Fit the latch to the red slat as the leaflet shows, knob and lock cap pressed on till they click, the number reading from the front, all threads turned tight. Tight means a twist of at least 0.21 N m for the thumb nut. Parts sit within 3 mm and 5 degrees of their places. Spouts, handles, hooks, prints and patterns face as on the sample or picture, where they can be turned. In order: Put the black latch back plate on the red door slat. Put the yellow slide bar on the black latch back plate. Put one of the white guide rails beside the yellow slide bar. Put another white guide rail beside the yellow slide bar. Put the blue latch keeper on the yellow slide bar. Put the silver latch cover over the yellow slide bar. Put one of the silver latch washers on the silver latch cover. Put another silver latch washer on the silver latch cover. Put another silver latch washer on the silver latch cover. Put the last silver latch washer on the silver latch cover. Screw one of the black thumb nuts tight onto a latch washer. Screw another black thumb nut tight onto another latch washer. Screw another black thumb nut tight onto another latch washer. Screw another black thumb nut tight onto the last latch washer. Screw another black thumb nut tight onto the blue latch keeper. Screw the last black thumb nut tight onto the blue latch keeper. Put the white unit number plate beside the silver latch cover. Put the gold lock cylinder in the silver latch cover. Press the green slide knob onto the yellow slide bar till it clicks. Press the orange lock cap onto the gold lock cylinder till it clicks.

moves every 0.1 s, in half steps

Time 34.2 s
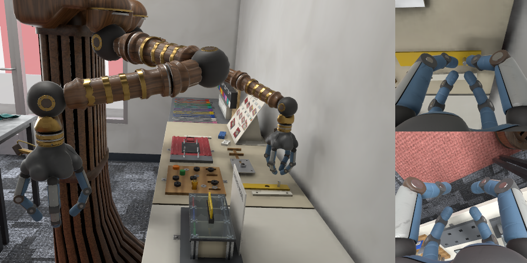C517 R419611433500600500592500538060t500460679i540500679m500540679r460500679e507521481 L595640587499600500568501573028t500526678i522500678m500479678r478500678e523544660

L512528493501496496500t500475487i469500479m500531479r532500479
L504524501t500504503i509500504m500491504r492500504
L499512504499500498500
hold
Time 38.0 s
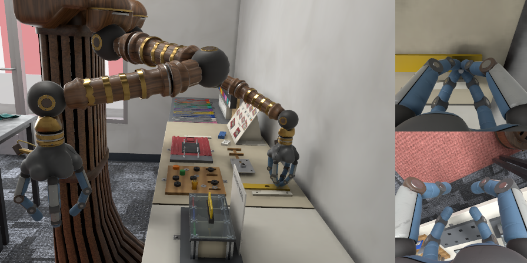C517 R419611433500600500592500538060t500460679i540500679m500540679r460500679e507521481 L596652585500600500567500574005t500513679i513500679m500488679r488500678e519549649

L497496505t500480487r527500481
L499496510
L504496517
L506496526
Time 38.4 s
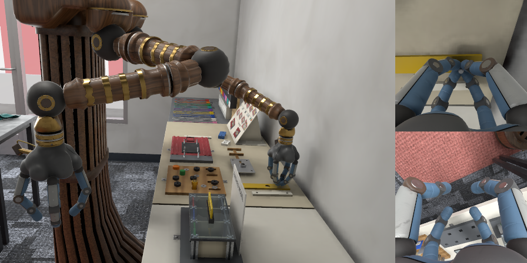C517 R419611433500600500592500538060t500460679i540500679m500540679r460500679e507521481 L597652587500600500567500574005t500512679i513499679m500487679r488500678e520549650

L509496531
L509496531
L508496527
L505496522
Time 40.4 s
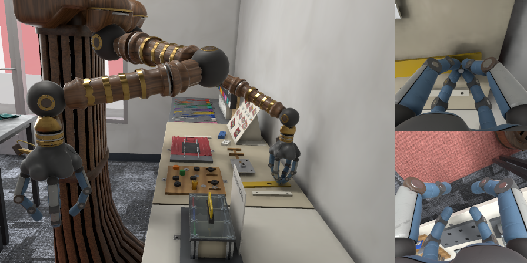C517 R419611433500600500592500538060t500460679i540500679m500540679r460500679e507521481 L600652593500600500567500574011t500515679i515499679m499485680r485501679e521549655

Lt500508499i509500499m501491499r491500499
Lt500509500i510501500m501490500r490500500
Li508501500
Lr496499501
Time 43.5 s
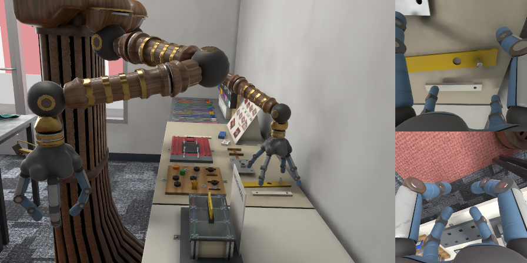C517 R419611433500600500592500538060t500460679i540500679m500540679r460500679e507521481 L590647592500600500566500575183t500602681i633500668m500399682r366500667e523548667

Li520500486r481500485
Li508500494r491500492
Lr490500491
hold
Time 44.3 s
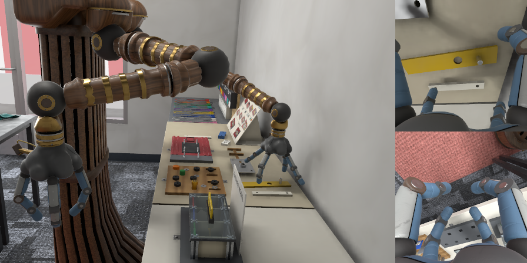C517 R419611433500600500592500538060t500460679i540500679m500540679r460500679e507521481 L589646592500600500572500569173t500596679i645500658m500403679r358500661e523547668

L493492502500530500500t500495500m500511500
L494492500498538500500t500496500m500512500
L492490500498544500500t500494500m500512500
L489490501500552500500t500493500m500512500
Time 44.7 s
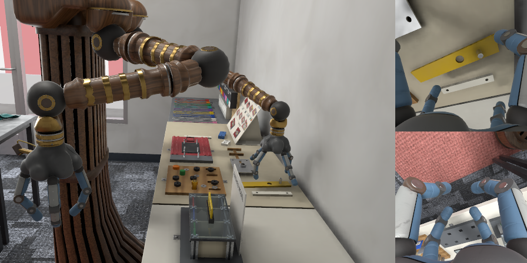C517 R419611433500600500592500538060t500460679i540500679m500540679r460500679e507521481 L588645592500600500590500543152t500589679i645500658m500417679r358500662e523546669

L489492501500556500500t500492500m500512500
L489494501500558500500t500492500m500512500
L490494499500560500500t500492500m500512500
L490494499500562500500t500492500m500512500
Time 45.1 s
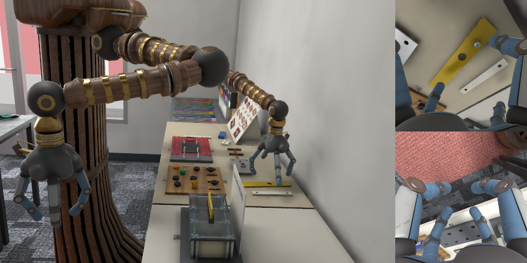C517 R419611433500600500592500538060t500460679i540500679m500540679r460500679e507521481 L586644591500600500600500498127t500579679i645500658m500432679r358500662e524544670

L489494501500562500500t500492500m500512500
L487494501500562500500t500492500m500512500
L488494499498560500500t500490500m500512500
L490494499498560500500t500488500m500512500
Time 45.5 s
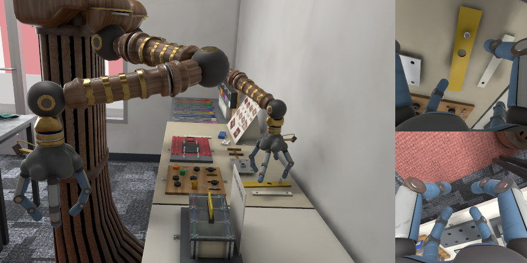C517 R419611433500600500592500538060t500460679i540500679m500540679r460500679e507521481 L585643591500600500588500453101t500567679i645500658m500446679r358500662e524543672

L489494501500562500500t500488500m500512496
L487496501500562500500t500488500m500512491
L488498499500560500500t500488500m500511490
L488500499500556500500t500488499m500506493
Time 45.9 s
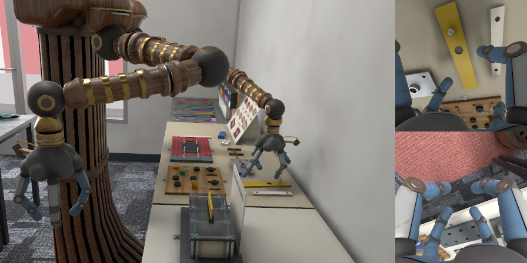C517 R419611433500600500592500538060t500460679i540500679m500540679r460500679e507522481 L583643591500600500561500421073t500553679i645500658m500460671r358500662e524542673

L489502501500552500500t500488494m500503496
L493504502500546500500t500488489
L496504501500540500500t500493496m500505497r496500496
L498504501500534500500t500488498i498500502m500517490r499500499
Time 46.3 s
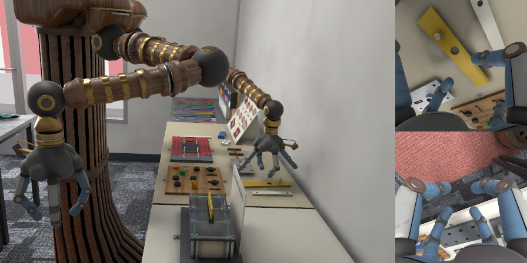C517 R419611433500600500592500538060t500460679i540500679m500540679r460500679e507521481 L581644590500600500525500403053t500538671i645500658m500466666r359500662e525541673

L498506501500524500500t500498497i501500499m500499500r495500496
L498508501500514500500t500493493i499500500m500504498r496500497
L497506503500506500500t500504497i502500498m500490505r495500496
L497502503i503500497r497500497
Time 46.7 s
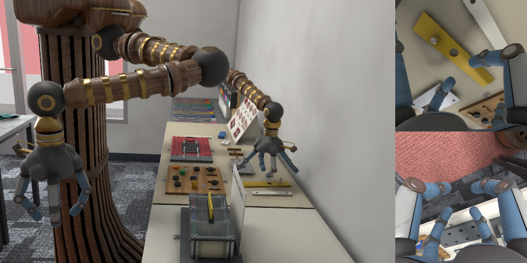C517 R419611433500600500592500538060t500460679i540500679m500540679r460500679e507521481 L582646590500600501516501401047t500534667i642500661m500467665r356500659e524542672

Lt500504501i503500497
Li505500496r498500498
Lr496500496
hold
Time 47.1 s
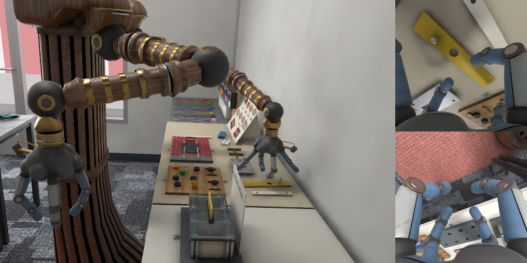C517 R419611433500600500592500538060t500460679i540500679m500540679r460500679e507521481 L582646590500600501516501401053t500536667i644500660m500463667r357500660e524542672

Li503500497
L498498500
Lr497500497
Li503500497
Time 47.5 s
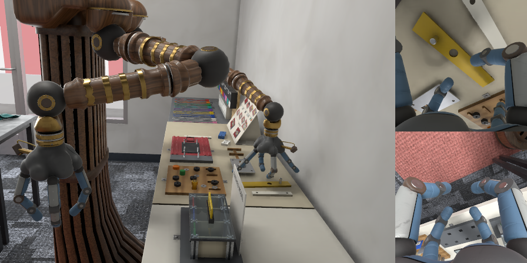C517 R419611433500600500592500538060t500460679i540500679m500540679r460500679e507521481 L582646590500600501516501401053t500536667i644500660m500463667r357500660e524542671

hold
Lr497500497
L497500503
L499510506498500500500
L500522506r497500497
L499530506
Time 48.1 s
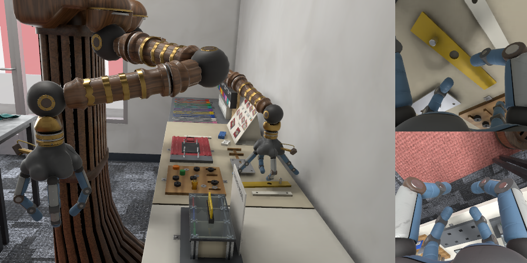C517 R419611433500600500592500538060t500460679i540500679m500540679r460500679e507521481 L582649591500600500516500401053t500536667i643500660m500463667r359500662e524544672

L497532503r497500497
L498532501r497500497
L498530501r497500497
L498526501r494500494
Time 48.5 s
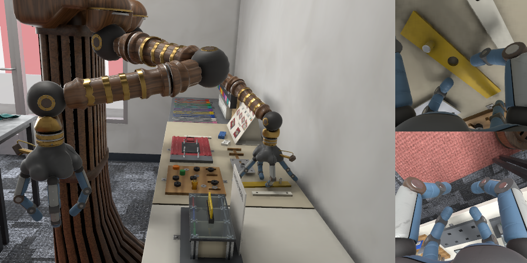C517 R419611433500600500592500538060t500460679i540500679m500540679r460500679e507521481 L582657591500600500516500401053t500536667i643500660m500463667r361500664e523548669

L498520501
L498514501
L498508501
L497508503
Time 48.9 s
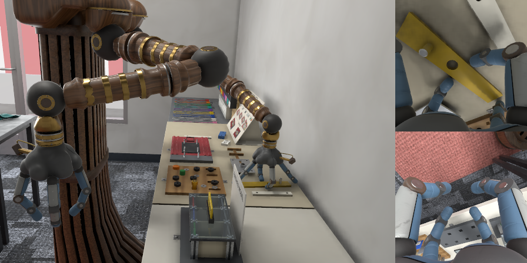C517 R418611433500600500592500538060t500460679i540500679m500540679r460500679e507521481 L582659590500600499516499401052t500535666i643500660m500463666r360500663e522550668

Lt500502501
hold
Lt500502502
Lt500500499i503500498m500504497
Lt500495497m500506497
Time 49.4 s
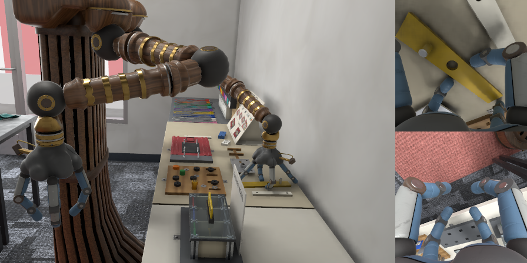C517 R419611433500600500592500538060t500460679i540500679m500540679r460500679e507522481 L582659590500600499516499401050t500535665i645500659m500465665r360500663e522550668

hold
L497502505m500504499
Lm500505500
Lt500502501m500505500
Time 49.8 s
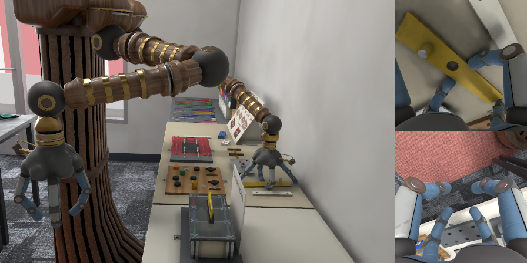C517 R419611433500600500592500538060t500460679i540500679m500540679r460500679e507522481 L582660591500600500516500401041t500532663i646500657m500471663r360500663e522550668

Lt500503501m500501500
Lt500492495i497500503m500513491r496500496
Lt500482488i493500506m500526479r499500499
Lt500476483i492500506m500534470r503500503
L498496501i492500506m500533472r506500505
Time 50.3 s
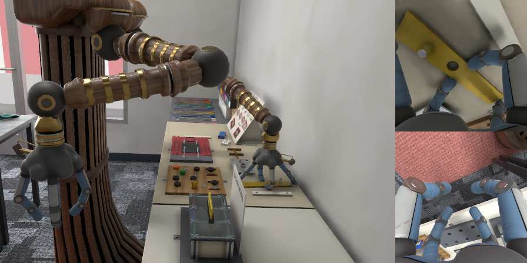C517 R419611433500600500592500538060t500460679i540500679m500540679r460500679e507521481 L582660591500600500516500401038t500530662i642500661m500473661r361500664e522550668

L498490501t500477483i492500506m500536471r507500505
L498484501i492500506m500536470r508500506
L498478501t500476481i492500506r507500505
L498474501i492500505m500535468r506500504
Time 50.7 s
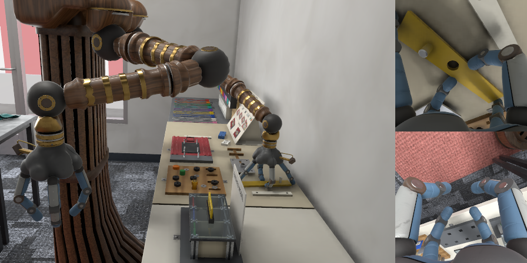C517 R419611433500600500592500538060t500460679i540500679m500540679r460500679e507522481 L582658591500600500516500401037t500530663i632500668m500474663r367500668e522549668

L497470503i492500505r504500503
L494468509500498500500i492500505r504500503
L483462516500492500500i492500505e504492524
L473462526500488500500
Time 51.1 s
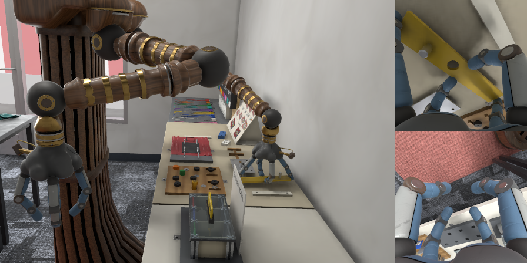C517 R419611433500600500592500538060t500460679i540500679m500540679r460500679e507521481 L580653592500600500519500402037t500530663i630500670m500474663r368500669e523546673

L461470538498486500500
L454478550500482502500
L446482558500476502500
L439484563500474500500
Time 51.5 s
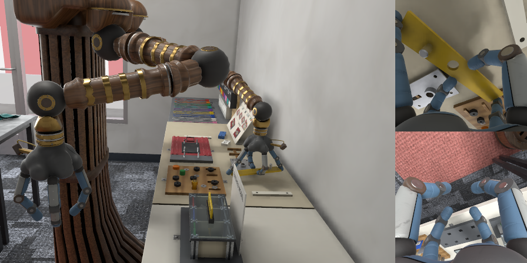C517 R419611433500600500592500538060t500460679i540500679m500540679r460500679e507521481 L571648602501600499533499405037t500530663i629500670m500474663r368500669e522544690

L433486568500472502500
L430484571501468502500
L430486573501466502500
L430488571500466502500
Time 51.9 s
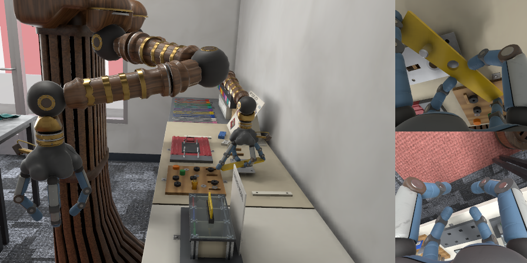C517 R419611433500600500592500538060t500460679i540500679m500540679r460500679e507522481 L558646615501600500551499414037t500530663i629500670m500474663r368500669e518543710

L433488570500466502500
L433488570501466502500
L433486570501464502500e459510570
L431488569500464502500
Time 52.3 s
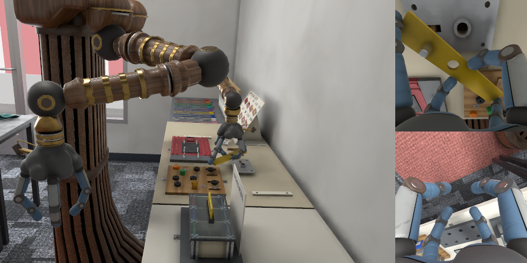C517 R419611433500600500592500538060t500460679i540500679m500540679r460500679e507522481 L542644632501600500575499433037t500530663i629500670m499474663r368500669e509544728

L431488569500466502500
L433488570501466502500
L433488570501464502500
L433486570500466502500
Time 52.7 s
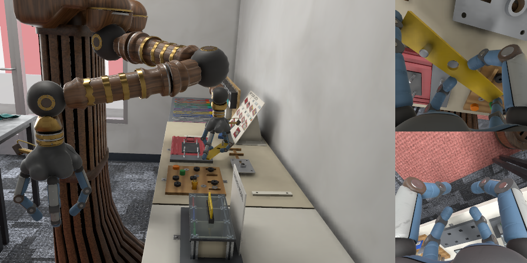C517 R419611433500600500592500538060t500460679i540500679m500540679r460500679e507522481 L527642647501600500590499456037t500530663i629500670m500474663r368500669e497545744

L433486570500466502500
L432488571501468502500
L433488570501470502500
L433488568501470502500
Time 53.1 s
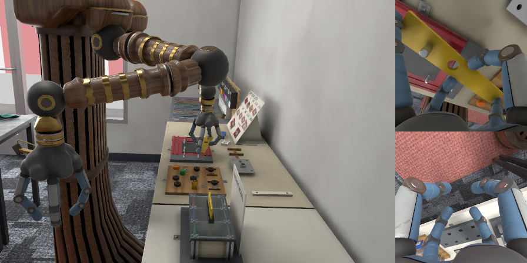C517 R419611433500600500592500538060t500460679i540500679m500540679r460500679e507522481 L513640663501600500598499480037t500530663i629500670m499474663r368500669e480545759

L439490561501474502500
L447494555500478500500
L453502546500482500500e433506535
L461508538500486502500e447508522
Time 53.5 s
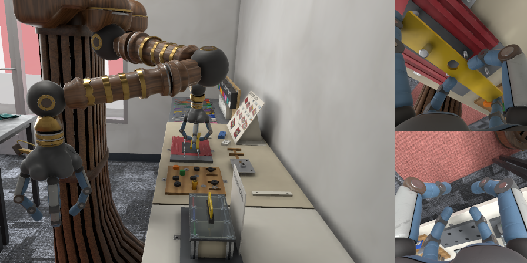C517 R419611433500600500592500538060t500460679i540500679m500540679r460500679e507522481 L501640675501600500600499498037t500530663i629500670m499474663r368500669e463546769

L472514528501490502500
L483518518502492500500
L489522510500494500500
L497518503500496500500
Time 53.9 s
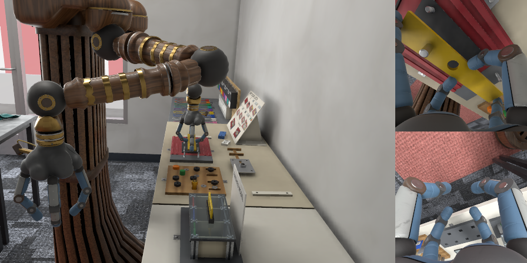C517 R419611433500600500592500538060t500460679i540500679m500540679r460500679e507522481 L497645679500600500600500505037t500530663i629500670m499474663r368500669e457548772

L498508501
hold
hold
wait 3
L500496500
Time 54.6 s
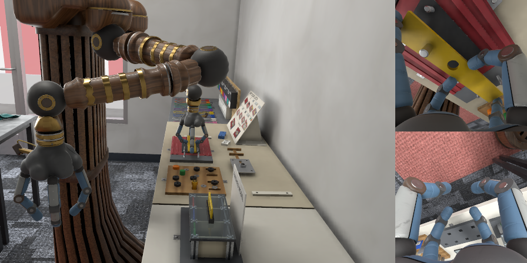C517 R419611433500600500592500538060t500460679i540500679m500540679r460500679e507522481 L497646679500600500600500506037t500530663i629500670m499474663r368500669e457549771

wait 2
L498496501
hold
L496498501498500500500
L493502502494500499500
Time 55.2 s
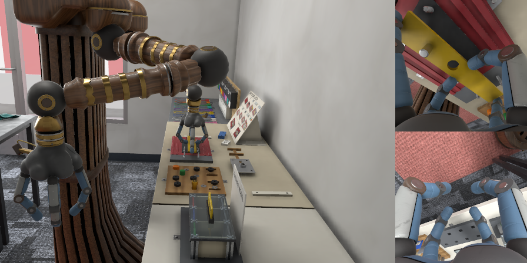C517 R419611433500600500592500538060t500460679i540500679m500540679r460500679e507522481 L497647679500600500600500506037t500530663i629500670m499474663r368500669e456549771

L493504502492500498500
L496504501
L498506501
L498510501
